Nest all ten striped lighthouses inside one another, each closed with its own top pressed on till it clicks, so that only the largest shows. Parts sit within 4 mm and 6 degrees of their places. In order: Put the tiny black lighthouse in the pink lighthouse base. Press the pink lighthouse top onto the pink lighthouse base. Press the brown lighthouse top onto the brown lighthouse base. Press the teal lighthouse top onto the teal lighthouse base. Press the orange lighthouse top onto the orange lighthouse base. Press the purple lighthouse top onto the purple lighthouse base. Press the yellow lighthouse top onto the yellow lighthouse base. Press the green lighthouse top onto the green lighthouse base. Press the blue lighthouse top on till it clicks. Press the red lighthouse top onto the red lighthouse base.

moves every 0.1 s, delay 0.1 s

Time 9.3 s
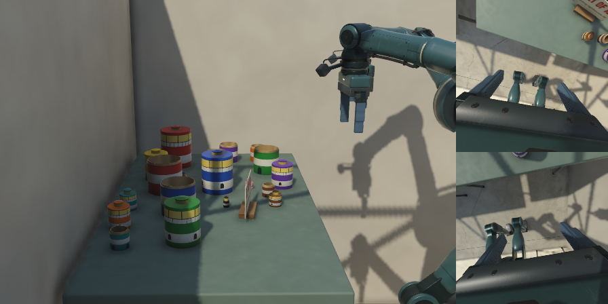C516 R606583688499600500492500600110e666539731 L578578585500600501492499600110e627536530

hold
R500497500 L500497500
R500490500e500491500 L500490500e500491500
R500481500e500482500 L500481500e500482500
R500476500e500477500 L500476500e500477500
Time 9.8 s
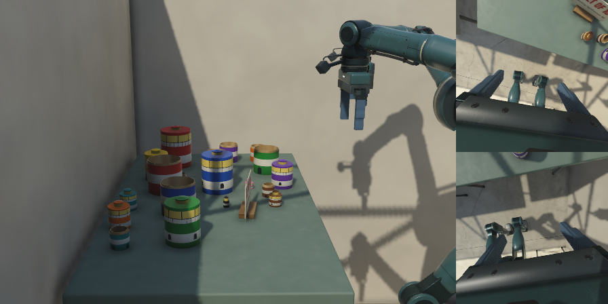C516 R606579688499600500492500600110e666535731 L578573585500600501492499600110e627532530

R500476500e500477499 L500476500e500477501
R500479500e500478500 L500479500e500478500
R500486500e500483501 L500486500e499482499
hold
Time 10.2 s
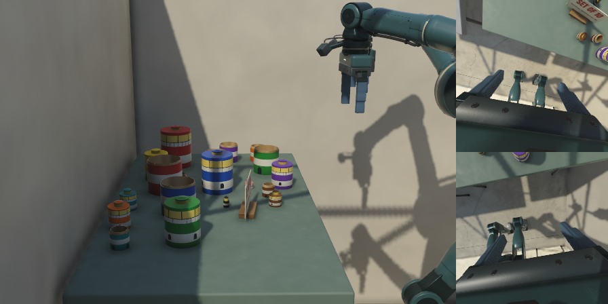C516 R606570688499600500492500600110e667526731 L578565585500600501492499600110e627523530

hold
hold
hold
hold
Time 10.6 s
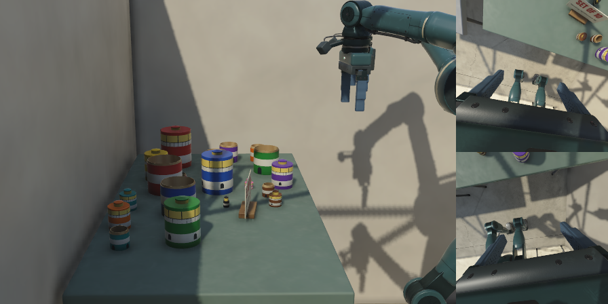C516 R606570688500600500492500600110e666526731 L578565585500600501492499600110e627523530

B501500499
B506498492
B514496481
B524493468
B532490456
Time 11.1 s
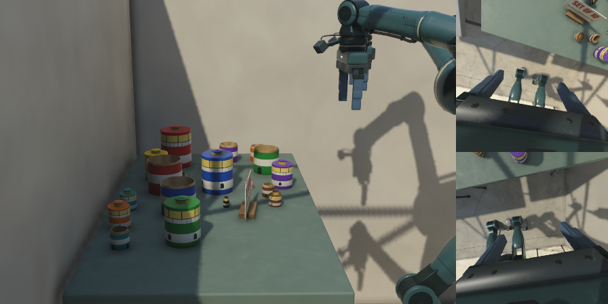C516 R605570692499600501496499600110e667526733 L574564590499600501496499600110e618522535

B540487446
B546485438
B551483431
B554481425
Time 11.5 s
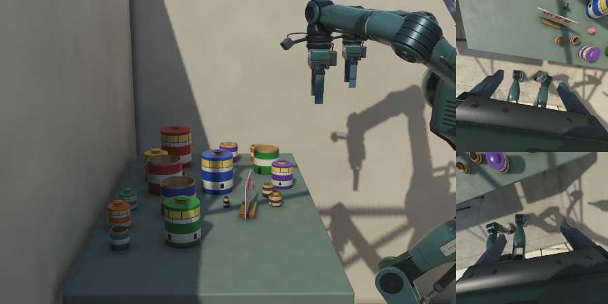C516 R602570710499600501512500599110e671526742 L555565616500600501512499599110e587522555

B556480421
B557480421
B556481422
B554481425
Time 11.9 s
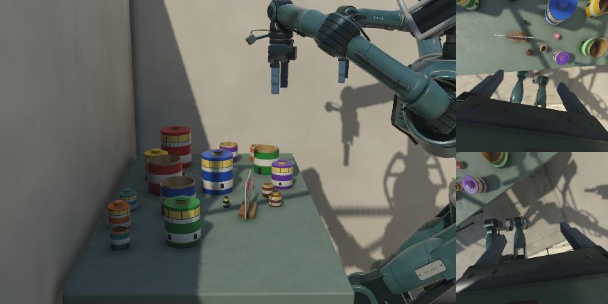C516 R604570737500600501535500594110e678526752 L536565656500600501535499594110e553522590

B550483430
B546485437
B539487446
B532489455
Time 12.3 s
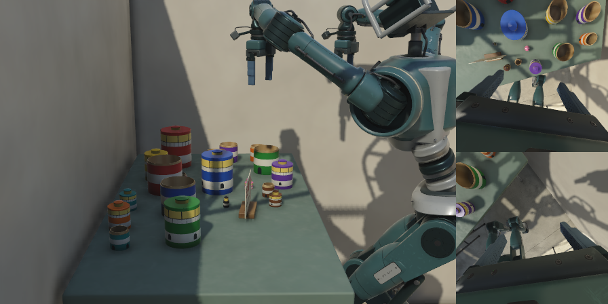C516 R610570759500600500553500585110e685526759 L527565694500600500553500585110e532522623

B524492466
B516496478
B507499490
hold
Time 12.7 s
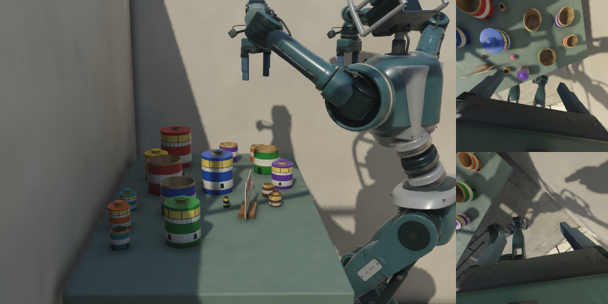C516 R614570769500600500560500580110e688526761 L526565711500600500561500580110e525522637

hold
hold
hold
hold
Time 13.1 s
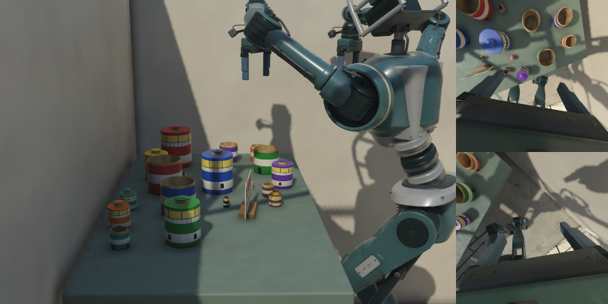C516 R614570769500600501560500580110e688526761 L526565710500600501561499580110e526522636

hold
L498505494500500500460
L495512488500500500460
L491522477500500500460
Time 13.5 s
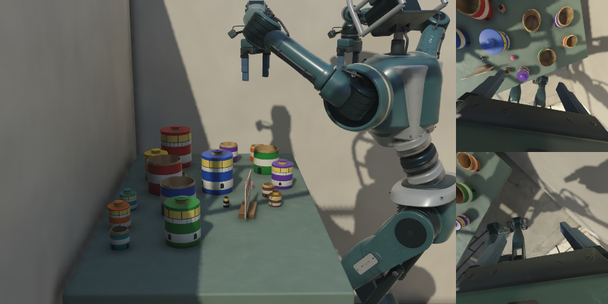C516 R614570769500600501560500580110e688526761 L525567708500600501561500580097e524523634

L489530469500500500460
L487535463500500500460
L487536462500499500460e486514461
L486536462500497501460e490513461
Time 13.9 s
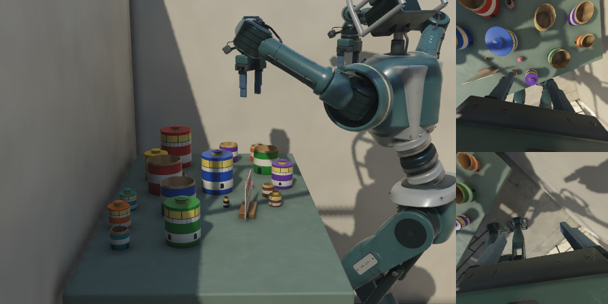C516 R614570769500600501560500580110e688526761 L520581694500600501560499580061e517529619

L486536462500495502467
L486536463501493502500
L486536463501492502500
L486535462501492502500
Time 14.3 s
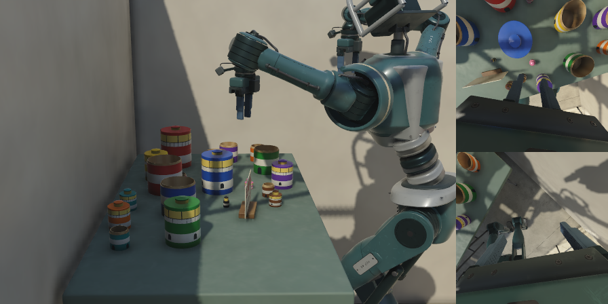C516 R614570769500600501560500580110e688526761 L513597678497600502552500585028e514537602

L486535462501492502500
L486536462501492502500e503519465
L486536462500491502500e505519466
L486535462501491503500e508519466
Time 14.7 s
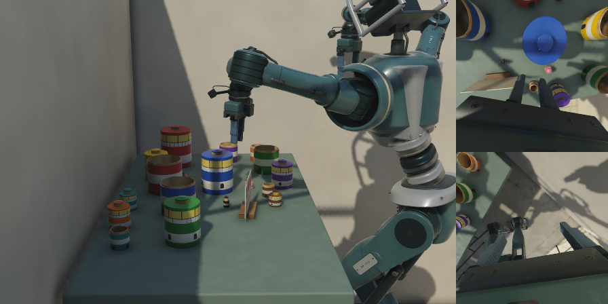C516 R614570769500600501560500580110e688526761 L507612662494600503541500591028e515545587

L486536462501492503500e509524467
L486536462501492503500e511529466
L487535464501492502500e512529470
L489531468501492502500e513522474
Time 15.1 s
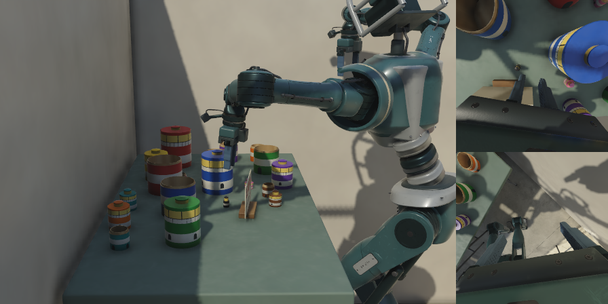C516 R614570769500600501560500580110e688526761 L501627646490599504530499595028e519557572

L491525476501493503500e510518483
L494519485500494502500
L497513493500496501500
L499507498500498501500
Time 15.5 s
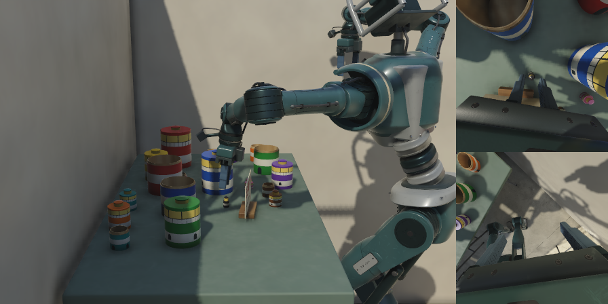C516 R614570769500600501560500580110e688526761 L498636639487599504522499598028e522562567

hold
L500500500
hold
L500501501
L501511502
L501521503
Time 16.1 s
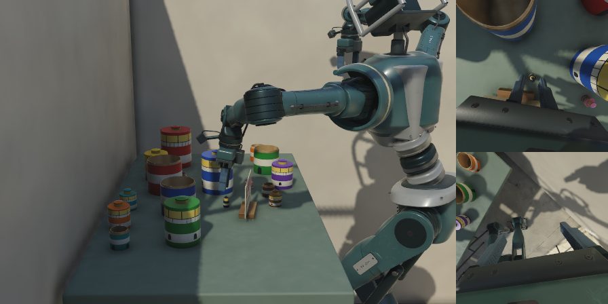C516 R614570769500600501560500580110e688526761 L498637639486599504521499598028e522562568

L501519502
L500511501
L500504500
hold
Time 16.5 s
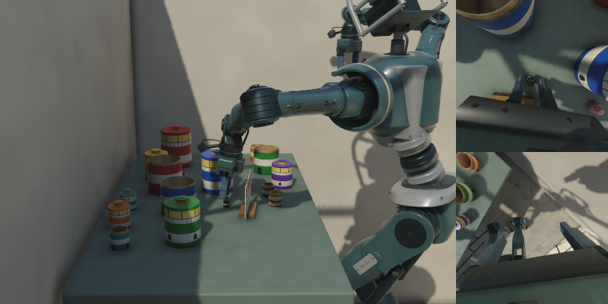C516 R614570769500600501560500580110e688526761 L499644640486599504521499598028e520563569

hold
L500500500500500500472
hold
hold
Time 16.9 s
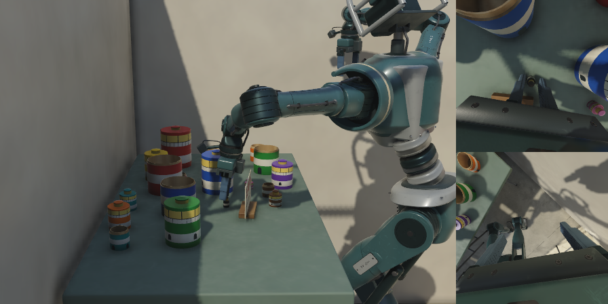C516 R614570769500600501560500580110e688526761 L499644640486599504521499598018e520563569

hold
hold
hold
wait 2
L499492501
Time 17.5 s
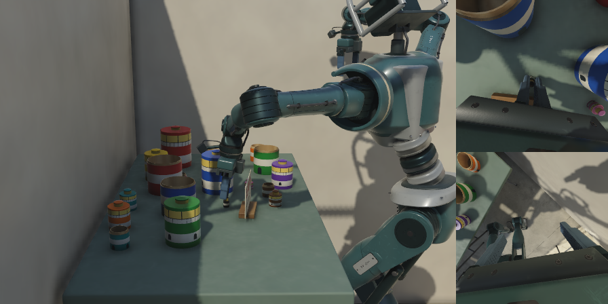C516 R614570769500600501560500580110e688526761 L499644640486599504521499598010e520563569

L496482502
L487470506
L478462511500501500500
L473458517
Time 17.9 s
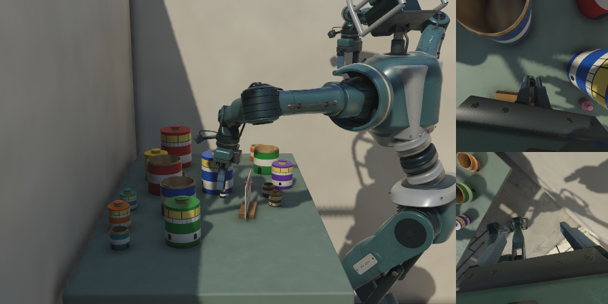C516 R614570769500600501560500580110e688526761 L494632642486599504521499598010e520560570

L472459521500501500500
L473461527500501500500e487479529
L474464532e486479535
L476468537500501501500
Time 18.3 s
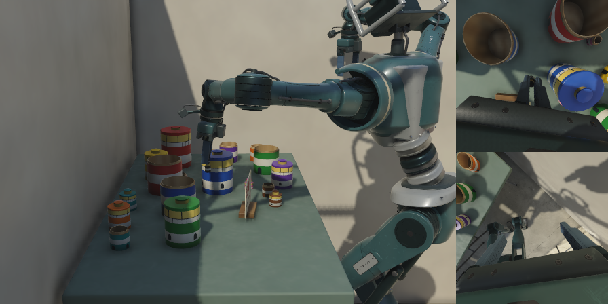C516 R614570769500600501560499580110e688526761 L482616653487599504523499597010e515553581

L478473542500502501500
L479480546
L480488548500501500500
L480499549501502500500
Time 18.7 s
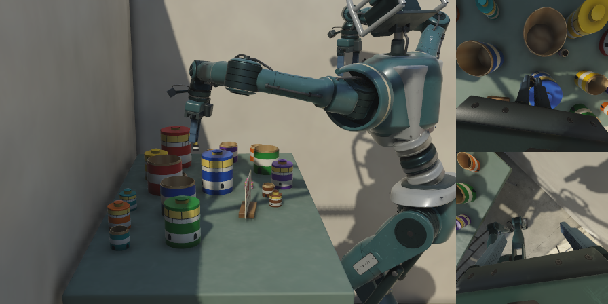C516 R614570769500600501560499580110e688526761 L474606672487599504525500597010e510548602

L479509549
L479519546500501501500
L481528541500501501500
L484537534501502501500
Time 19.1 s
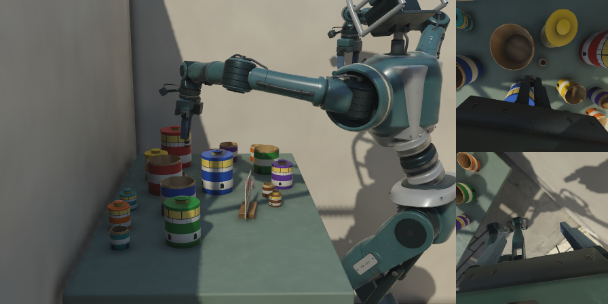C516 R614570769500600501560499580110e688526761 L465613692487599504527499596010e510553625

L487543526
L491542515500501501500
L496538506500501501500
L498528500
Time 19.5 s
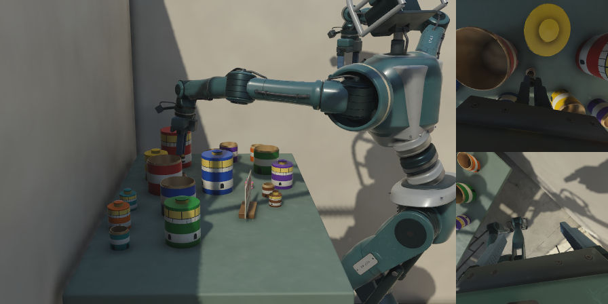C516 R614570769500600501560500580110e688526761 L462630700487599505529499596010e511564636

L499517499500501500500
L500508500
L500502500
hold
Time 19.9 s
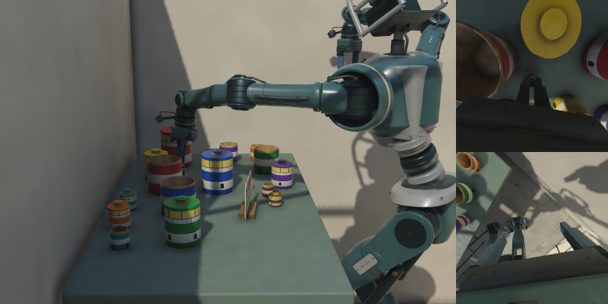C516 R614570769500600501560500580110e688526761 L461634700487599505530499596010e512566637

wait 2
L500502500
L500504500
L500508500
L500510500
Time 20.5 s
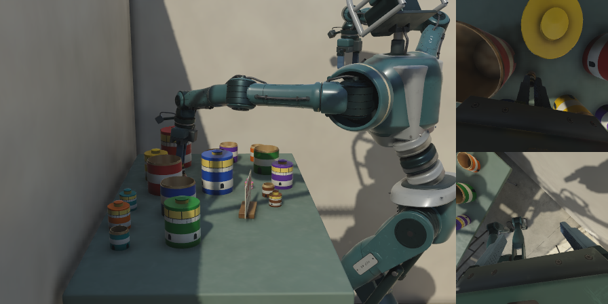C516 R614570769500600501560500580110e688526761 L461635700487599505530499596010e512567637

L500507500
L500502500
hold
hold
L501504500500500501500e500497499
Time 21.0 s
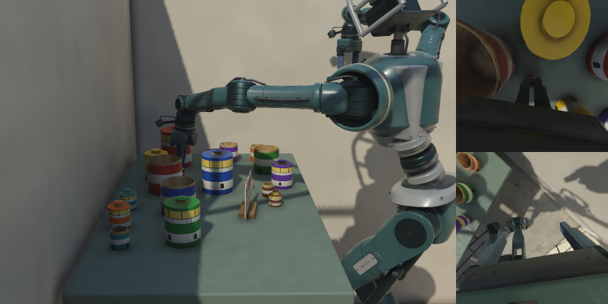C516 R614570769500600501560500580110e688526761 L461638700487599505530499596010e512568637

L501509500501500501500
L500510500501500501500
L500509500
L500505500
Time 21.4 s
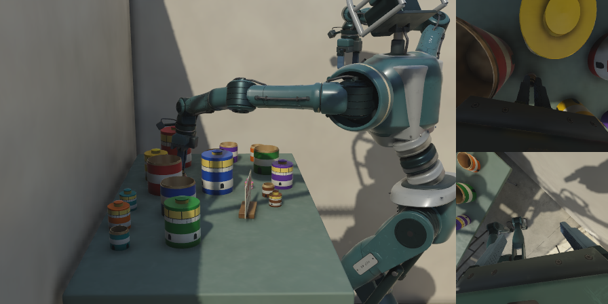C516 R614570769500600501560500580110e688526761 L461641700485599506530499596010e512569637

L501503500500500500517
hold
hold
hold
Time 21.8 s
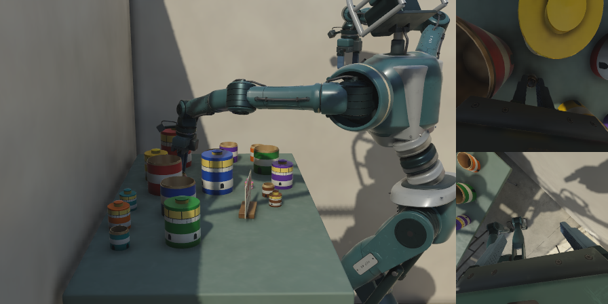C516 R614570769500600501560500580110e688526761 L462642700485599506529498596027e512569637

hold
hold
L500492500500500500503
L501483500
L508469501500500501500
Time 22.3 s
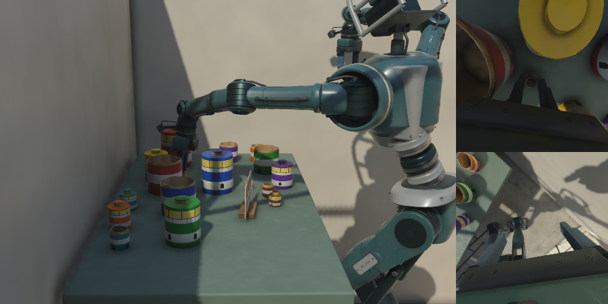C516 R614570769500600501560500580110e688526761 L462640700485599506530499596030e511567636

L516460501
L526458502500500502500
L534462502
L541468501501500502500
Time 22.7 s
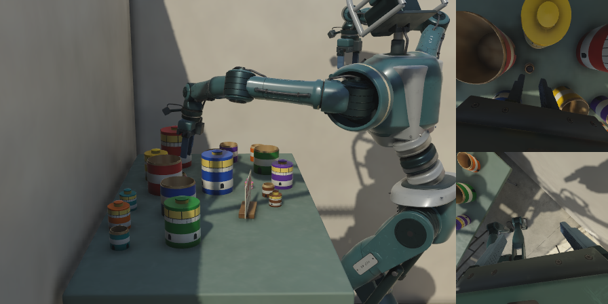C516 R614570769500600501560500580110e688526761 L470624700483598506530499596030e510556629

L546474500
L549483499500500501500
L551489498500500501500e503482491
L553497494501500501500
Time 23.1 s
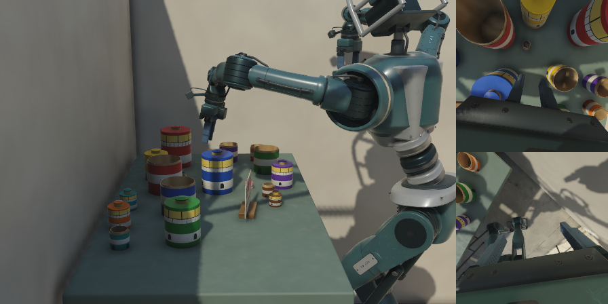C516 R614570769500600501560500580110e688526761 L490614700480598507530499596030e511547622

L552504490501500501500
L546514483500500501500
L540522477500500501500
L529531471
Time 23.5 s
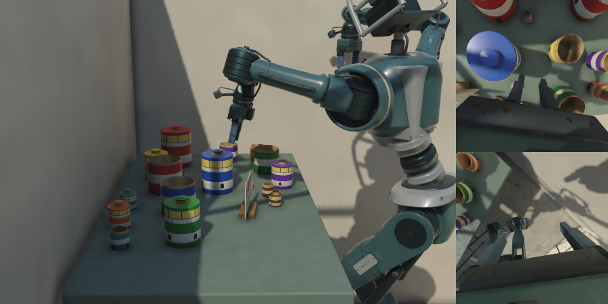C516 R614570769500600501560500580110e688526761 L510618694478597508529499596030e510546618

L519535470500500500500e497510485
L511535474
L507530483500500500500
L503523491
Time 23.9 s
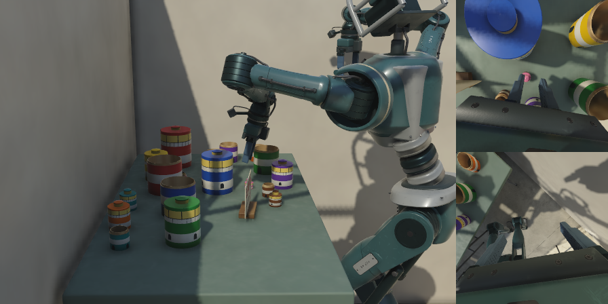C516 R614570769500600501560500580110e688526761 L518632683477597508529499596030e509551612

L501516497
L500507500
hold
hold
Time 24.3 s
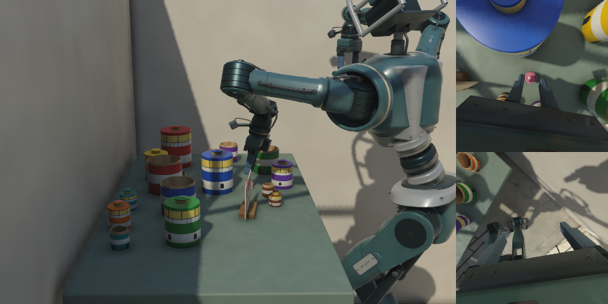C516 R614570769500600501560500580110e688526761 L518637681477597508529499596030e509553613

L499512500
L499522500
L500520500
L500511500
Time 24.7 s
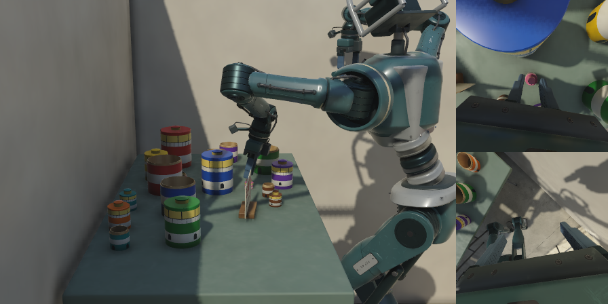C516 R614570769500600501560500580110e688526761 L518643681477597508529499596030e508556614

L500504500
hold
L500500500
L500500500500500500470
hold
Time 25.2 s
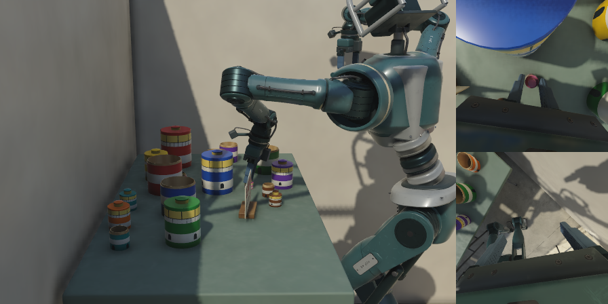C516 R614570769500600501560500580110e688526761 L518645681477597508529499596030e508557615

hold
hold
hold
hold
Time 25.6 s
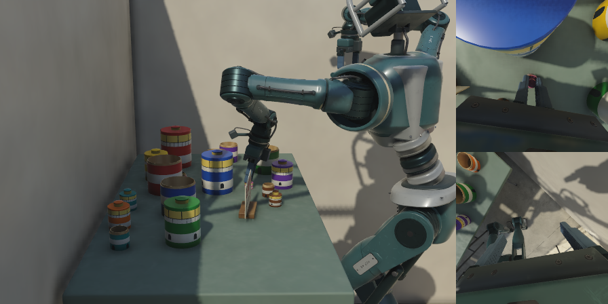C516 R614570769500600501560500580110e688526761 L518645681477597508529499596014e508557615

hold
hold
L499491502
L497481506
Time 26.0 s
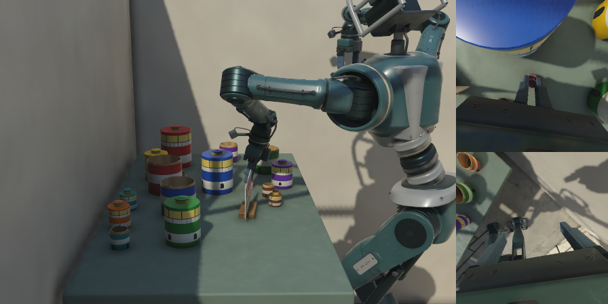C516 R614570769500600501560500580110e688526761 L518645681477597508529499596013e508557614

L491471517
L483466529
L475466536
L468471537500499501500e504490523
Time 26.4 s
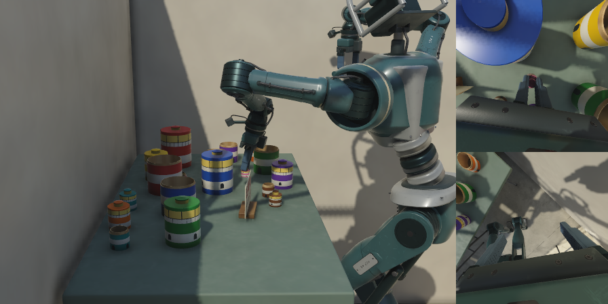C516 R614570769500600501560500580110e688526761 L513632690477597508529499596013e509551619

L459483532500498501500e503497521
L452494525501497500500e502504519
L446503516501496500500
L444508508500496501500
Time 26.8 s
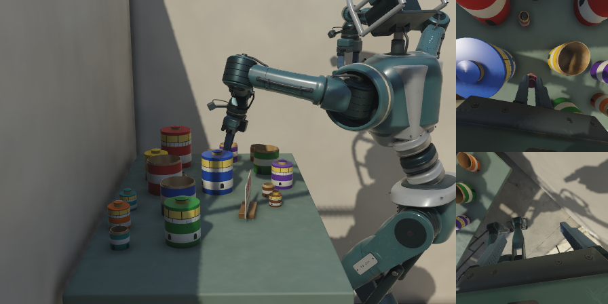C516 R614570769500600501560500580110e688526761 L495626703477597507526499597014e510552628

L443511499500497501500
L444511492500497501500
L451510488
L460510488500499500500
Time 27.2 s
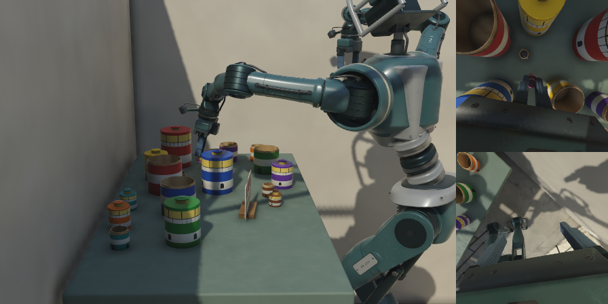C516 R614570769500600501560500580110e688526761 L471630702477597506521499598014e510559631

L475511491
L488510495
L497506499500500501500
hold
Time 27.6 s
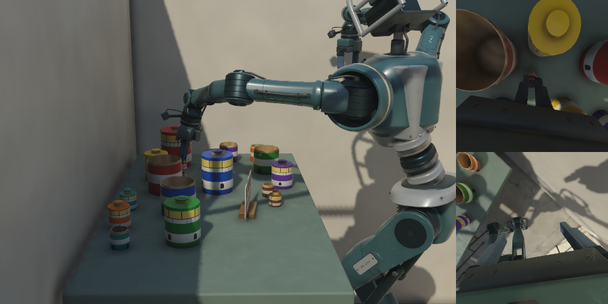C516 R614570769500600501560500580110e688526761 L462633699477597506521499598014e510563632

L500501500
hold
hold
L500504499
L500507499
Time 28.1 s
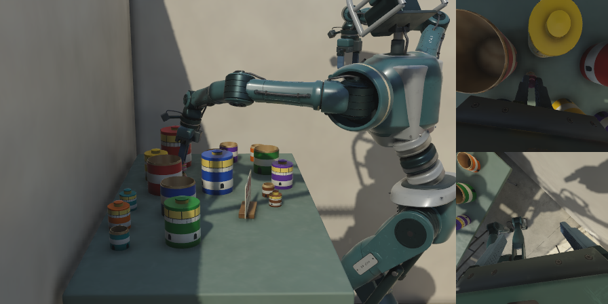C516 R614570769500600501560500580110e688526761 L462634699476597506521499598014e510563632

L500510499
L500510500
L500507500
L500503500
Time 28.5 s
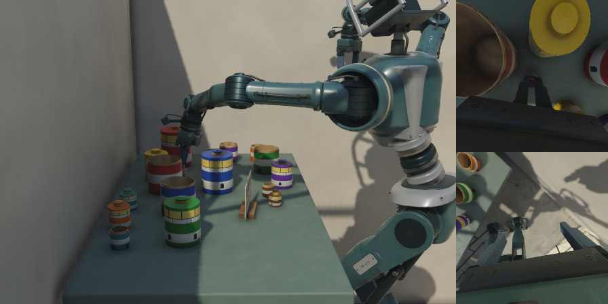C516 R614570769500600501560500580110e688526761 L462638699476597506521499598014e510565633

hold
hold
L500505500
L500510500
L500516500
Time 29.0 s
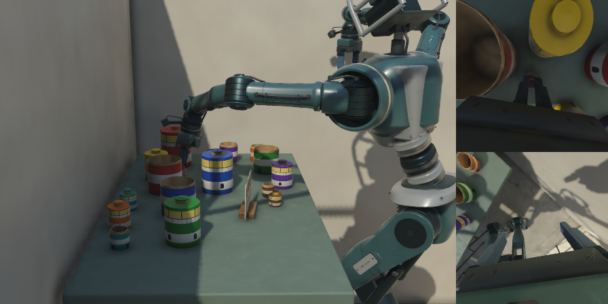C516 R615570768500600501560500580110e688526761 L462638699476597506521499598014e510565633

L500521500
hold
hold
L500512499
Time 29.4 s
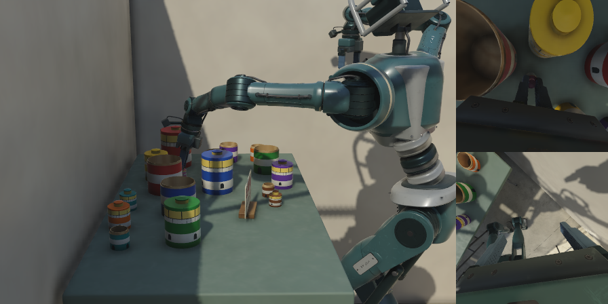C516 R615570768500600501560500580110e688526761 L462639699475597506521499598014e510566633

L500504499
L500498499
L501494500
L501493500
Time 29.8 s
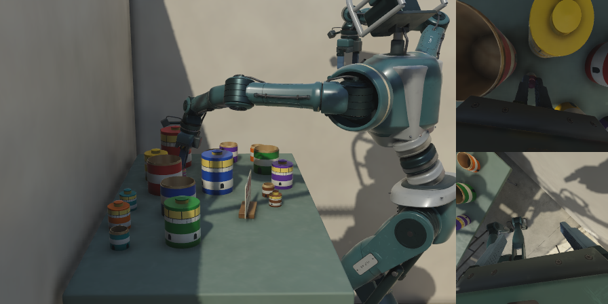C516 R614570769500600501560500580110e688526761 L462638699476597506521499598014e510565633

hold
hold
hold
L502492501
L507484502
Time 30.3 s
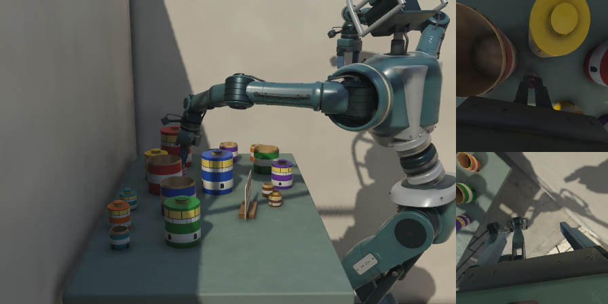C516 R614570769500600501560500580110e688526761 L462637699476597506521499598014e510564632

L520475504500499500500
L534472506500498500500e500475492
L543471507500495500500e502472493
L547474505500492500500
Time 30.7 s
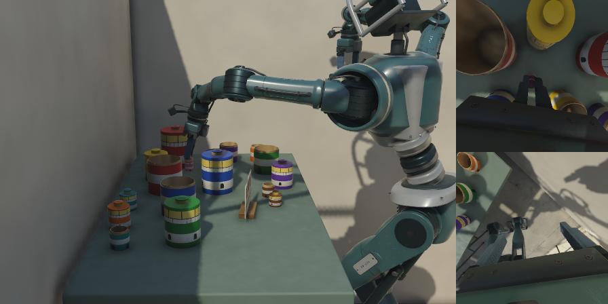C516 R614570769500600501560500580110e688526761 L473626701476597506519499598014e510554629

L549477500500489499500
L551480495500487499500
L551487488500487499500
L550495480499487500500
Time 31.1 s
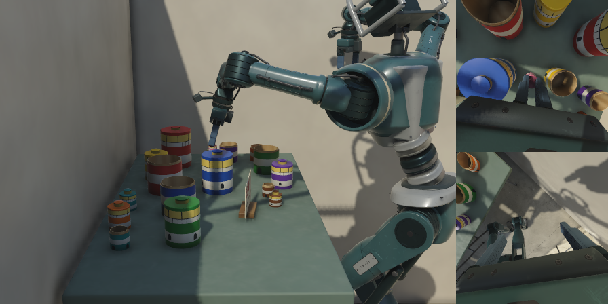C516 R614570769500600501560500580110e688526761 L494617700475597502503499600014e511546626

L547502472499487500500
L543507466500487499500e500492482
L540511461500486499500e500494481
L537513459500486499500
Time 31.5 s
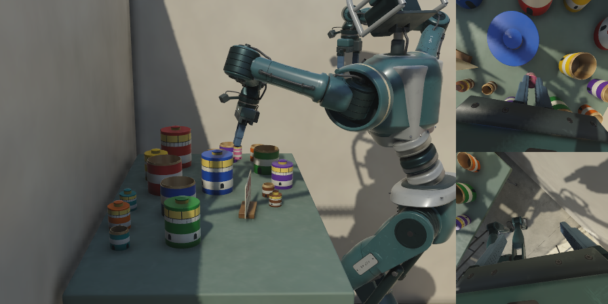C516 R614570769500600501560500580110e688526761 L513618687475597497484499599014e511542618

L535513457500487499500
L533511457500487500500
L527510462499490500500
L522510469499493499500e500502487
